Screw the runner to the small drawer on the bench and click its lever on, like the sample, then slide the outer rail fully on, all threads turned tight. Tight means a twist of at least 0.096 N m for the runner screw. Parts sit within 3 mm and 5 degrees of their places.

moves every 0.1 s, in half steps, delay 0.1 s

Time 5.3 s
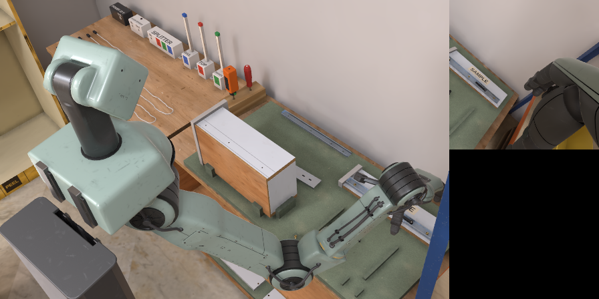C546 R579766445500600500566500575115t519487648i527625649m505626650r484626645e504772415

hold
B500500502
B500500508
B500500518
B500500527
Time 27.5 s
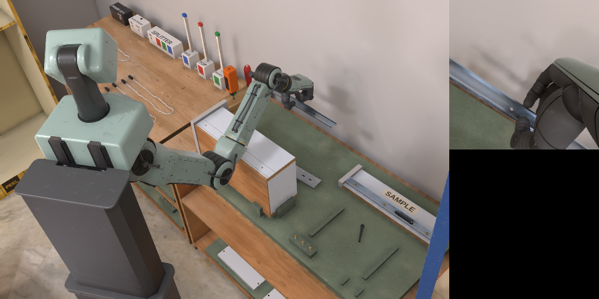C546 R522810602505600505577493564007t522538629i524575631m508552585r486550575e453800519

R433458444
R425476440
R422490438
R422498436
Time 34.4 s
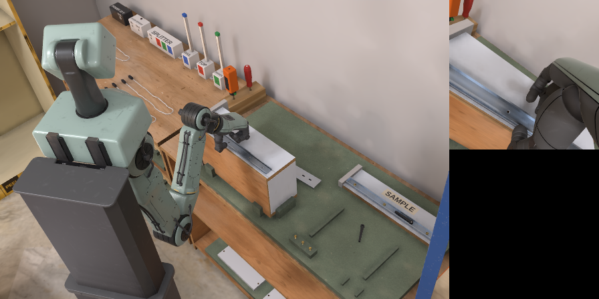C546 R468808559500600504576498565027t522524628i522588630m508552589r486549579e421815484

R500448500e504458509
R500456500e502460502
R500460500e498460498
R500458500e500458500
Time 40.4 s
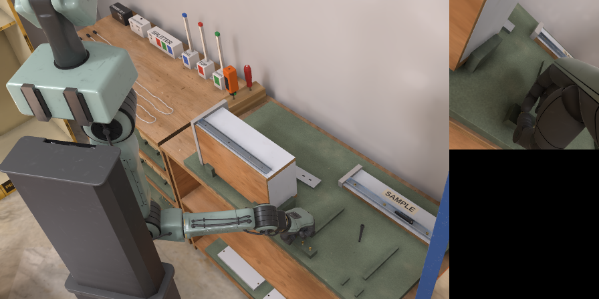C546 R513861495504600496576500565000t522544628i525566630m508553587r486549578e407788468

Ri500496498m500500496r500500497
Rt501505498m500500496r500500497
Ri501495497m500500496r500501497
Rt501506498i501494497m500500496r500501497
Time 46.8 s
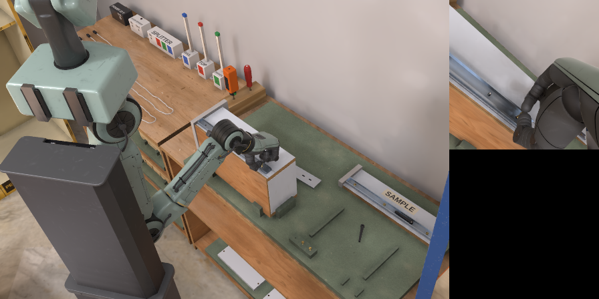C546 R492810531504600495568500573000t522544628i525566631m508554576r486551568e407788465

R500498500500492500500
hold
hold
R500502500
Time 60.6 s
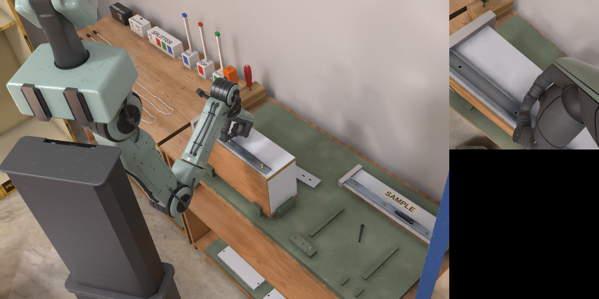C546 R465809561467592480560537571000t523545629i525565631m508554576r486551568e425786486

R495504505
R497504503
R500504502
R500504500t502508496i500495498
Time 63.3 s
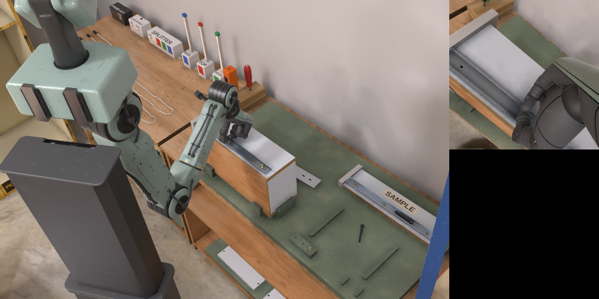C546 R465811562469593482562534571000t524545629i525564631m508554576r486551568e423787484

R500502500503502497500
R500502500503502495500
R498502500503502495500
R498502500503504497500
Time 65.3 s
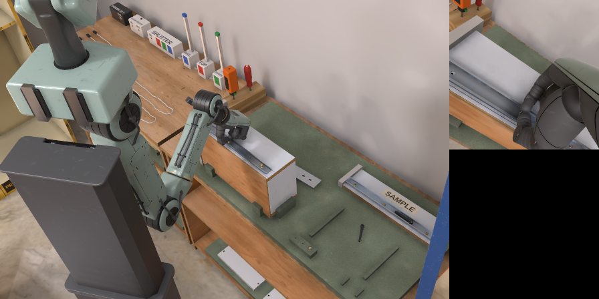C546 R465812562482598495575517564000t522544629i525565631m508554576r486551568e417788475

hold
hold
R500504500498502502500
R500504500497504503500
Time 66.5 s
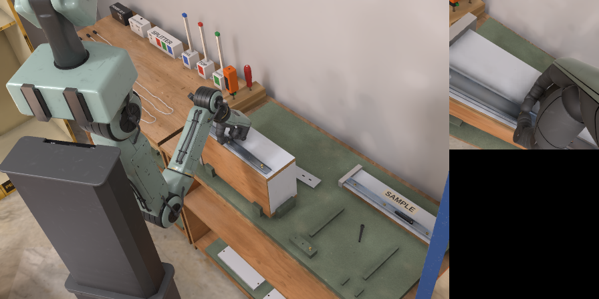C546 R465812562476597492578524557000t522545629i525565631m508554576r486551568e419788479

R498504498498512500500
R498504498500510500500
R500506500500510502500
R500506498498510502500
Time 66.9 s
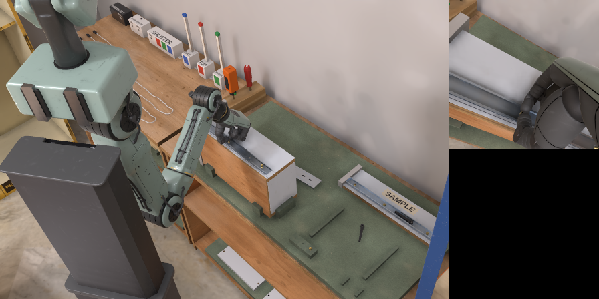C546 R465812562475597494582524551000t522545629i525565631m508554576r486551568e418788479

R498504498498506500500
hold
hold
hold
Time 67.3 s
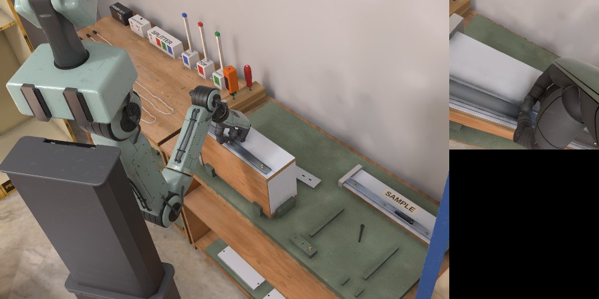C546 R465812562475597494584524548000t522545629i525565631m508554576r486551568e418788479

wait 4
Rt503509495
hold
hold
hold
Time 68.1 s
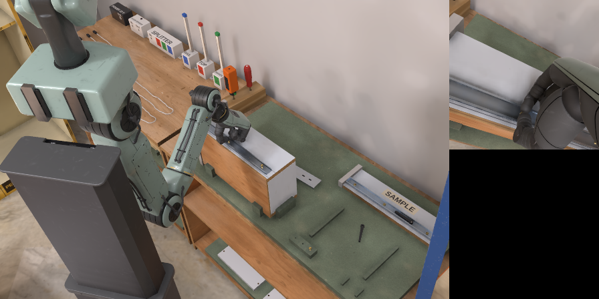C546 R465812562475597494584524548000t522545629i525565631m508554576r486551568e418788479

hold
hold
hold
hold
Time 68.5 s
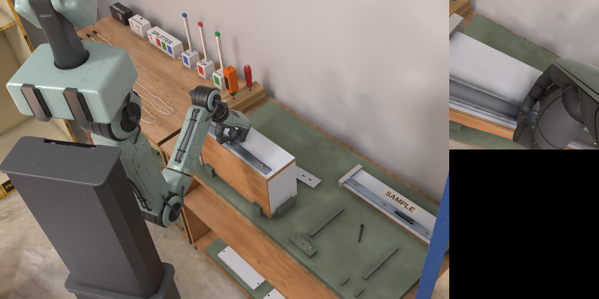C546 R465812562475597494584524548000t522545629i525565631m508554576r486551568e418788479

hold
hold
hold
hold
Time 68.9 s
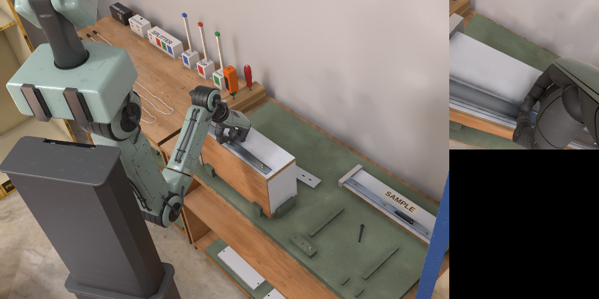C546 R465812562475597494584524548000t523544629i525565631m508554576r486551568e418788479

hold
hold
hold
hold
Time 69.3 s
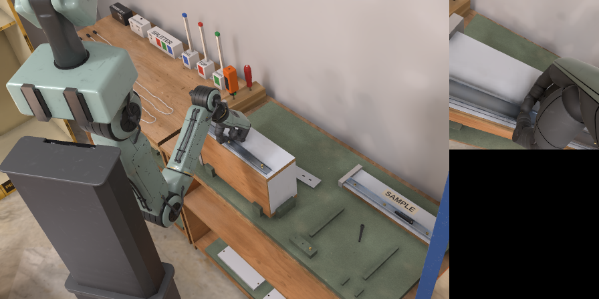C546 R465812562475597494584524548000t523544629i525565631m508554576r486551568e418788479

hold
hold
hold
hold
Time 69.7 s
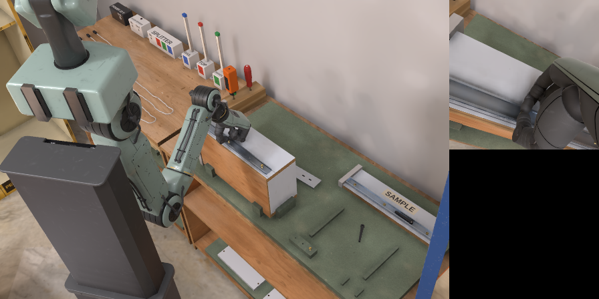C546 R465812562475597494584524548000t523544629i525565631m508554576r486551568e418788479

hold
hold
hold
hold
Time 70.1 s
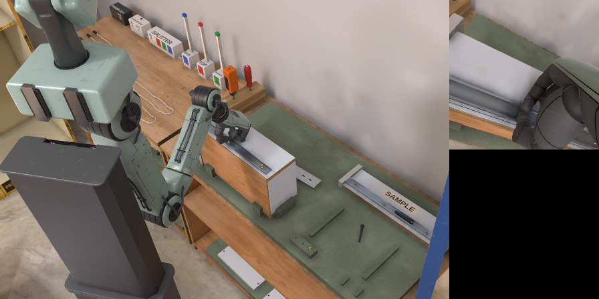C546 R465812562475597494584524548000t523544629i525565631m508554576r486551568e418788479

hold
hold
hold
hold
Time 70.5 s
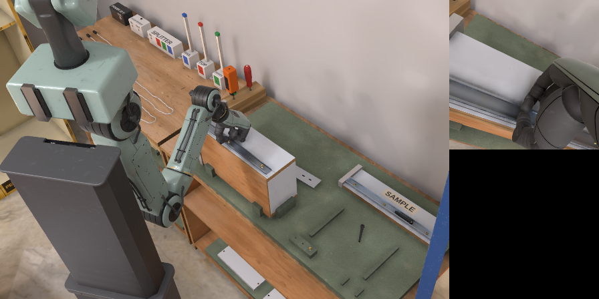C546 R465812562475597494584524548000t523544629i525565631m508554576r486551568e418788479

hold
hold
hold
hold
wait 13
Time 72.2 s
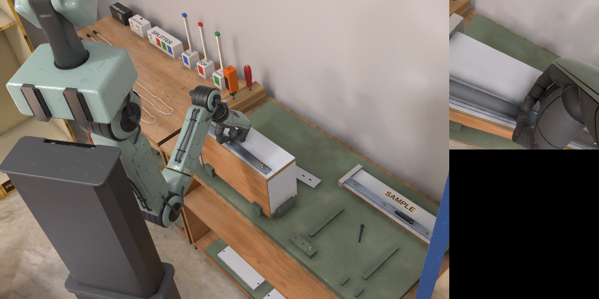C546 R465812562475597494584524548000t523544629i525565631m508554576r486551568e418788479

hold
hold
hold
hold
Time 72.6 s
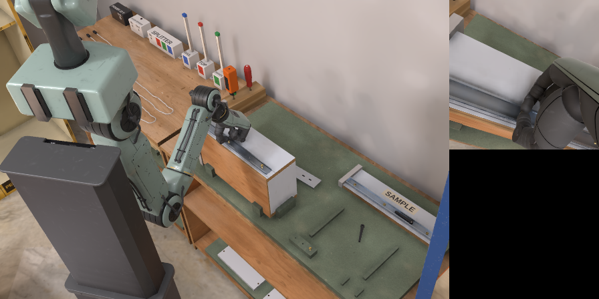C546 R465812562475597494584524548000t523544629i525565631m508554576r486551568e418788479

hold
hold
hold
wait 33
Rt501509495i501496499
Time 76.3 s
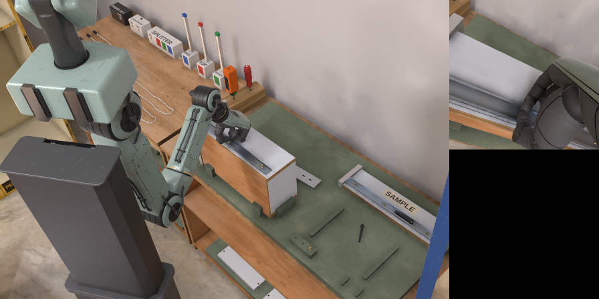C546 R465812562475597494584524548000t523544629i525565631m508554576r486551568e418788479

hold
hold
R498504500500498498500
R498504502501496494500
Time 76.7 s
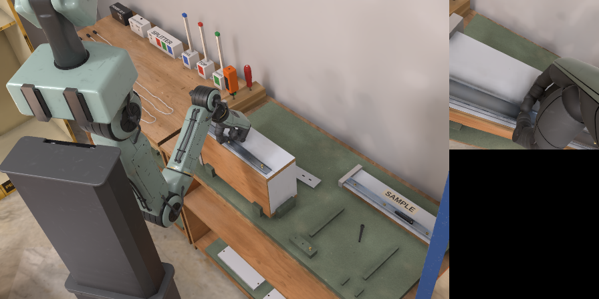C546 R465812562476597495584524548000t523544629i525565631m508554576r486551568e418788479

R498504502502496492500
R498504500504496493500
R498502500504494493500
R498502500502494492500
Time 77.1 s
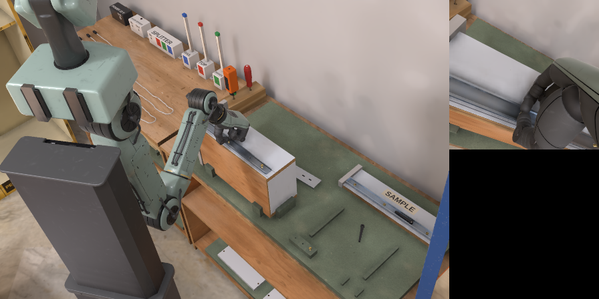C546 R465812562482598496584517552000t523545629i525565631m508554576r486551568e416788476

R498502500502496492500
R498502500504496493500
R498502500504496493500
R498502500504496493500
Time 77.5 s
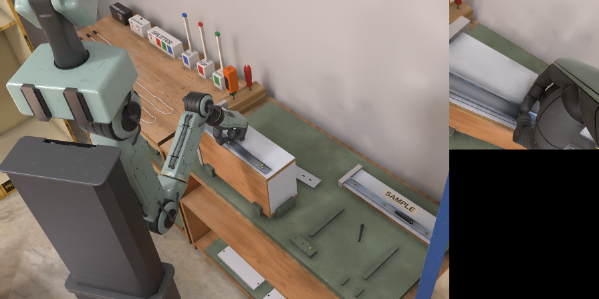C546 R465812562488599498583511555000t522545628i525565631m508554576r486551568e415788473

R500502500504496493500
R500502500504496493500
R500502500502496492500
R498502500502496492500
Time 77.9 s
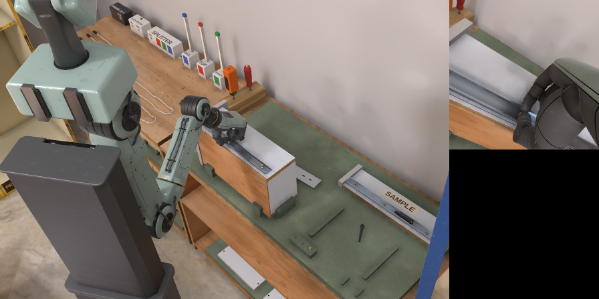C546 R465812562493600500582506557000t522545628i525566632m508554576r486551568e413788470

R498502500504496493500
R500502500504496493500
R500502500504496491500
R500502500504496493500
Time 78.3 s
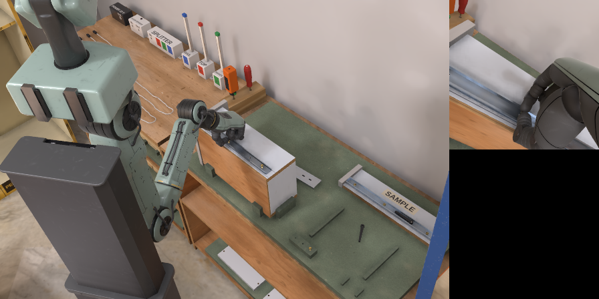C546 R465812562500600503580498560000t522545628i525566632m508554576r486551568e412788466

R500502500500498498500
R500502500498498502500i500494497
R500502502495500505500
R500502500495500505500
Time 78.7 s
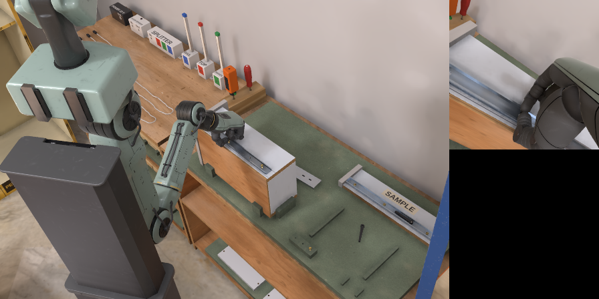C546 R465812562499600501579500561000t522545628i525566632m508554576r486551568e412788467

R500502500497504503500
R500502500500510502500
R500504500500512500500
R500504500500512500500
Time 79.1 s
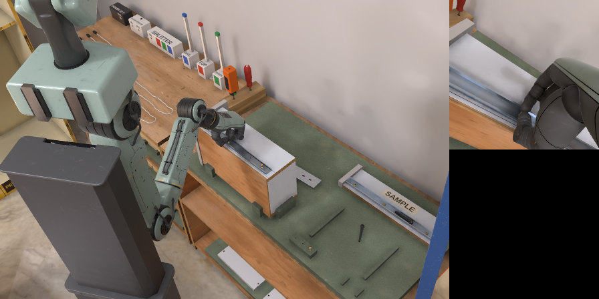C546 R465812562497600500583502556000t522545628i525566632m508554576r486551568e413788468

R500504500500512500500
R500504500498512500500
R500504500498510500500
R500504500500510500500
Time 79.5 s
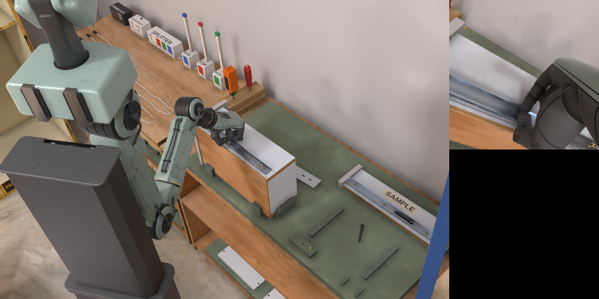C546 R465812562497600500588502548000t522545628i525566632m508554576r486551568e413788470

hold
hold
Rt501506497i501495498
Rt500502499i500498499
Rt500499500i500501500
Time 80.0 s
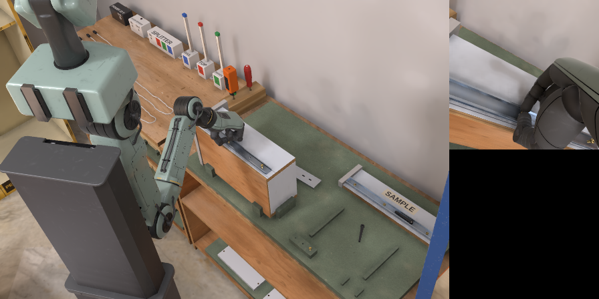C546 R465812562497600501588502547000t522545628i525566632m508554576r486551568e413788470

hold
Rt500499500i500501500
Rt500498500i500501500
Rt500496500i499503500
Rt500493500i499509500m500499503r500499503
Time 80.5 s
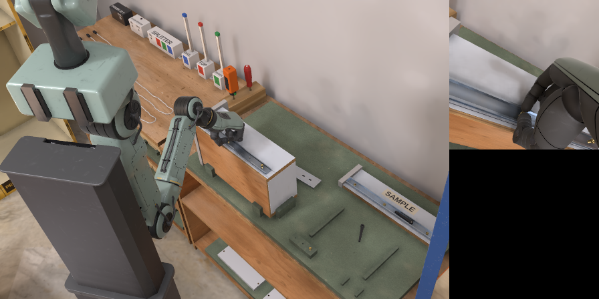C546 R465812562497600501588502547000t522543628i525567631m508554576r486551568e413788470

Rt500495501i499510500m500500507r500499506
Rt500498501i499509500m500500507r500499506
Rt500499501i499506500m500500507r500499506
R500496500t500496500i499504500m500499506r500499506
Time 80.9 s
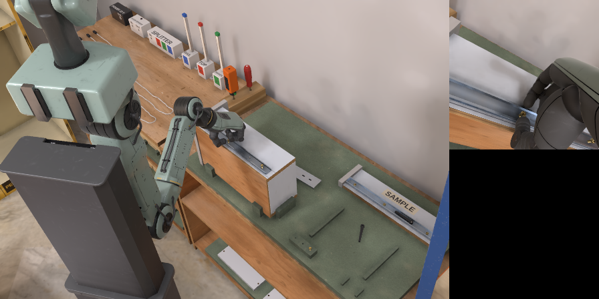C546 R465812562497600501588502547009t522538629i523578631m508553583r486550574e413788470

R500492500t500492502i499504500m500500505
R497492503498496500500t500490502i499506500r500499503
R494494507498490502500t500491501i499507500
R492496508498486502500
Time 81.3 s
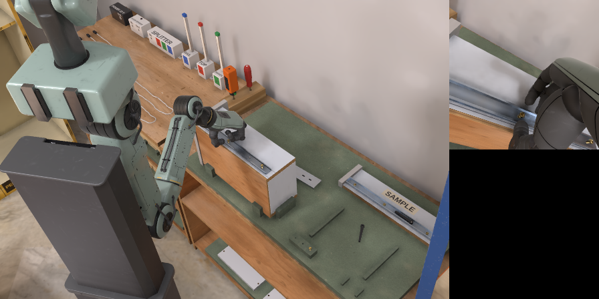C546 R464811562497600500587502549021t522528631i522585631m508553589r486548580e413788471

R492498510498482502500t500497498
R491500512498480502500
R492500510498482502500
R492506507498488502500
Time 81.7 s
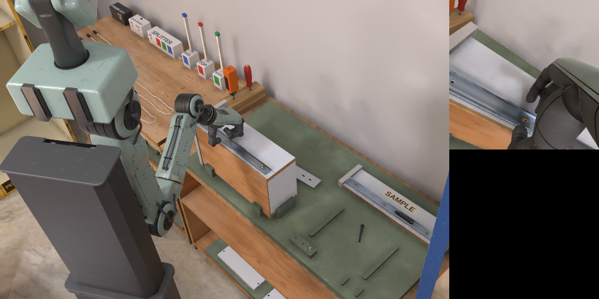C546 R462811565497600497580504560027t522524629i522588631m508553589r486548580e414788472

R497512503498494502500
R500516502
R500516500
hold
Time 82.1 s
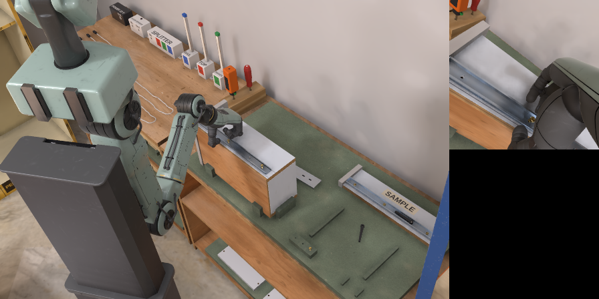C546 R462813565496600496577506563027t522524629i522588631m508553589r486548580e414788472

R500504500
Rt500501500i500499500
Rt500505500i500495500
hold
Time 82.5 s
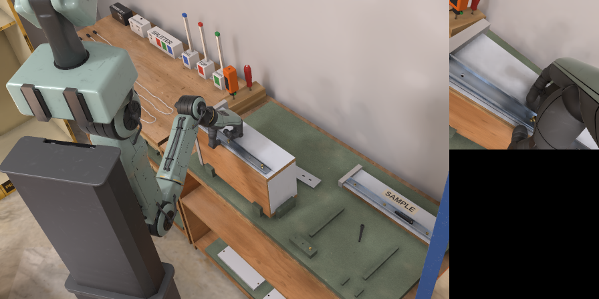C546 R462814565496600496577505563025t522526629i522586630m508553589r486548580e414788471

Rt500504500i500495500
R498502498t500503500i500495500
Ri500496501
Rt500502500i500496501
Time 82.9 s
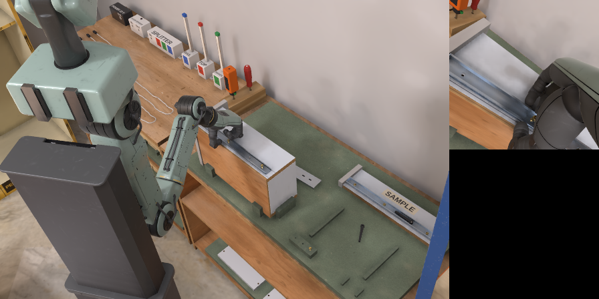C546 R462814565496600496577506563017t522531629i523580630m508553589r486548580e414788471

Rt500503500i500496501
Rt500503500i500495500
Rt500503500i500495500
Rt500504500i500500499
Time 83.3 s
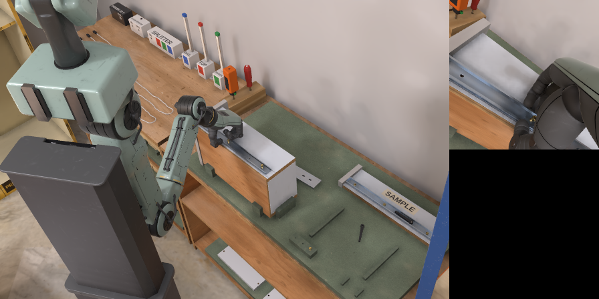C546 R462814565496600496577506563011t522535629i523577630m508553589r486548580e414788471

Rt500501499i500498499r500500499
Rt501504498i501494498m500500497r500500497
Rt501507497i502491497m500500496r500500496
Rm500500496r500500496
Rt501508498i502490496m500500496r500500497
Rm500500496r500500497
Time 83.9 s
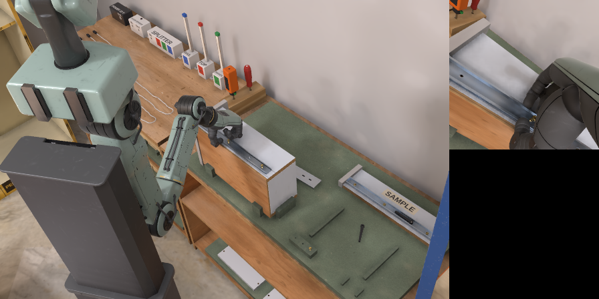C546 R462814565496600496577506563010t522536628i524576631m508553585r486548575e414788471

Rm500500496r500501497
Rt500505499i500493498m500500496r500501497
Rt500502499i500497499m500500497r500501497
Rm499500500r500501499
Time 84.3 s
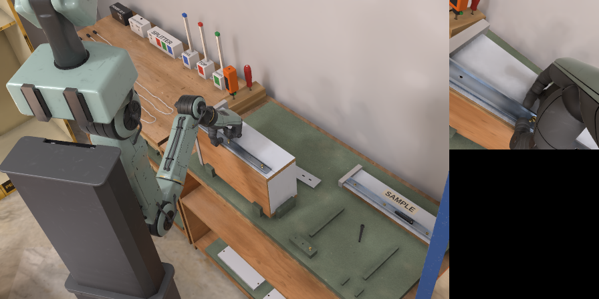C546 R462813565496600496577506563008t522536628i524574630m508553579r486549571e414788472

R500506500t501501499m500500502r500501501
R502506500
R502504500500502500500m500500503r500500502
hold
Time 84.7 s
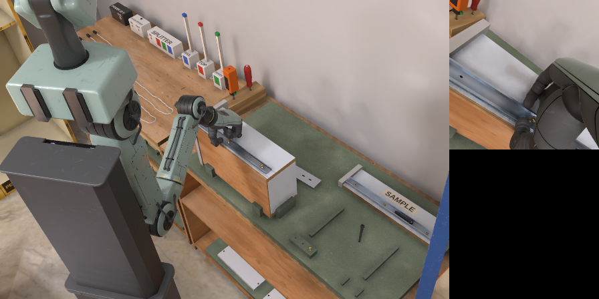C546 R462814565496600496578506563008t523536628i524574630m508553581r486550572e414788472

hold
hold
R500500500
hold
Ri500497500r500499501
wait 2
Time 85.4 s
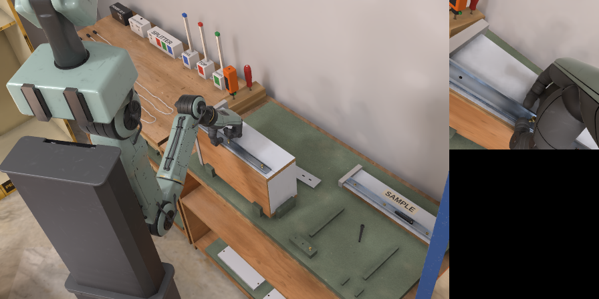C546 R462813565496600496578506563008t523536628i524573630m508553583r486549574e414788472

hold
R502500500
hold
R502500500500502500500
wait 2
Ri500498499
Rt500501500i500499500
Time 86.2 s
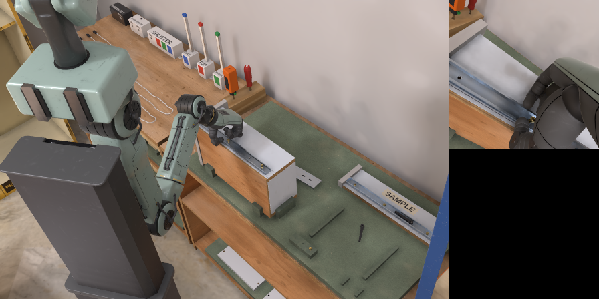C546 R462813565496600496578506562008t523536628i524573630m508553583r486549574e414788472

Rt500499500i500501500
hold
Rt500498500i500501500
Ri500502500
Rt500496500i499503500
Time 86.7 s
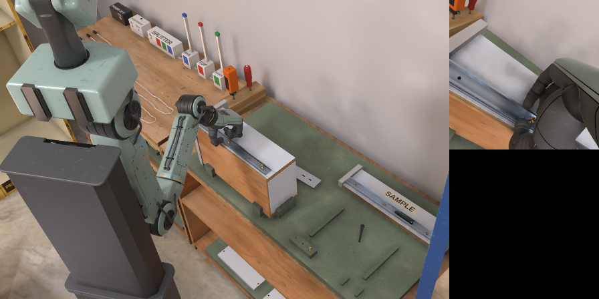C546 R462813565496600496578506562012t523534629i524575630m508553583r486549574e414788472

Rt500494500i499508500m500500502r500500502
Rt500491500i499511500m500499504r500499504
Rt499493500i499510500m500499505r500499504
Rt499497500m500500504r500500503
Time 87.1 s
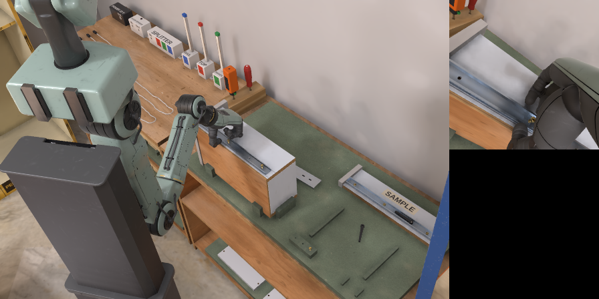C546 R462813565496600496578506562025t522525629i523586630m508552587r486548577e414788472

Rr500500502
R500496498t500502500i500498500m500500502
R503476495t500505500i500494500m500500501
R512458484t501508500i501491500
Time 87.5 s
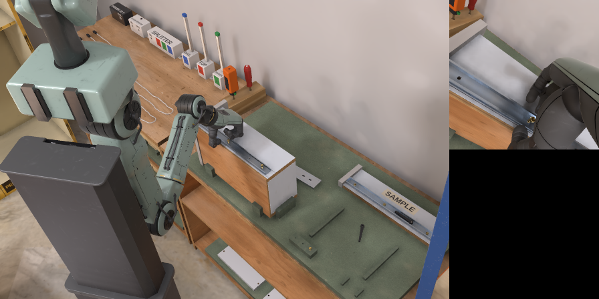C546 R462811565496600496578506562024t522526629i522585630m508552590r486548579e414788472

R534462456t500510500i501490500
R554476430498498498500t500509500i501495500
R561486417t500506500i501495500
R564488414t500497500i500499500
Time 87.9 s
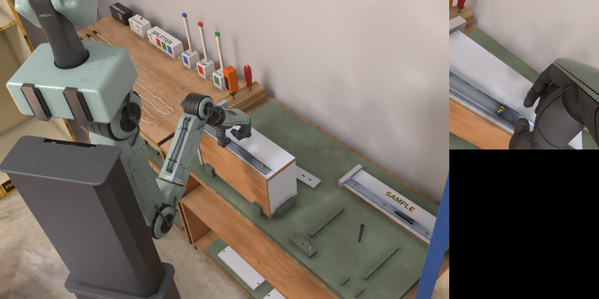C546 R473805551497600496578505563008t522537629i524576630m508552589r486548579e413788468

R564490416500500498500t500496499i500495499m500500499r500500499
R563492418499500496500t500498500i500498500m500500501r500500501
R561498417t500503500m500500501
R561510419498500498500t500504500
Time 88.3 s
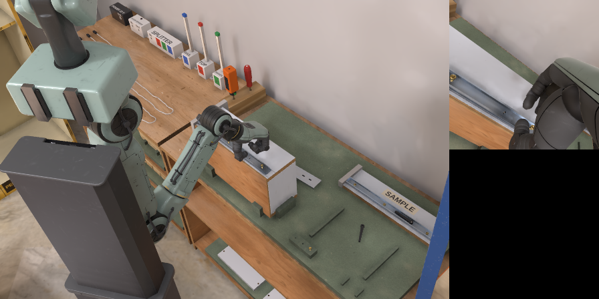C546 R486803533498600497578504563009t522535629i524573630m508552590r486548580e409788466

R561526421498500498500t500501500
R558540425498500498500t500502499i500496499m500500498r500500498
R553556430499500496500t500499500i500500501m500500499r501500500
R549568435t500499500i500501500
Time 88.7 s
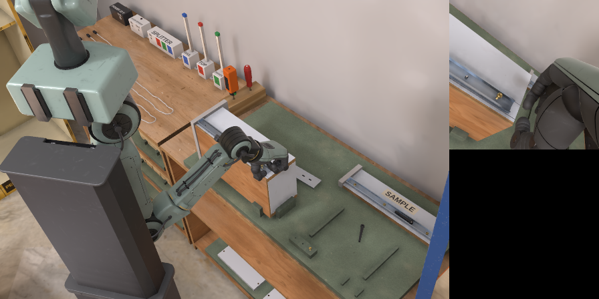C546 R499812516499600497577502563005t522537628i524572630m508552589r487548579e406788466

R547572437498500498500t500502500m500500501r500500501
R546574439498500498500t500503500
R546576441499500496500
R546576441
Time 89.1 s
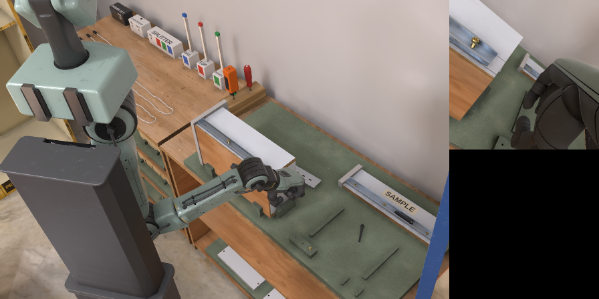C546 R509828502501600497577502564004t522539628i524573630m508552590r487548580e405788467

R546574441498498498500
R544574440498498498500
R546574441499500496500
R543572444
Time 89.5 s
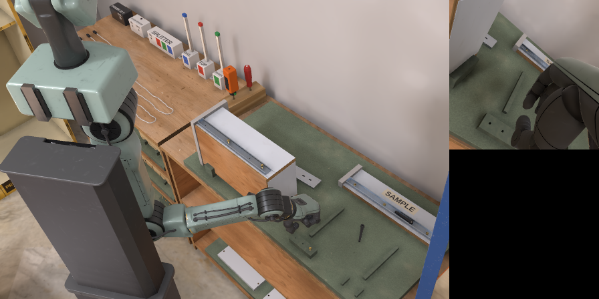C546 R519844488502600497577500564004t522540628i524573630m508552590r487548580e412788468

R529562461
R515548481
R503528495
hold
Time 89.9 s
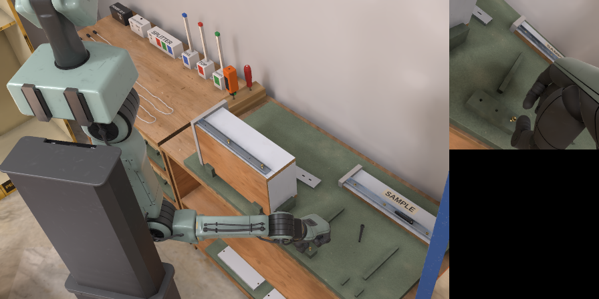C546 R523855482503600497577500564004t522540628i524573630m508552590r487548580e417788468

R500500502
hold
hold
R500500500
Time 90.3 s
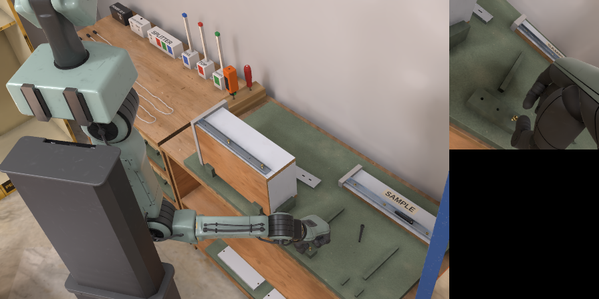C546 R523855482503600496577500564004t522540628i524573630m508552590r487548580e416788468

R500508500
R502522502498500500500
R502530502
R502526500
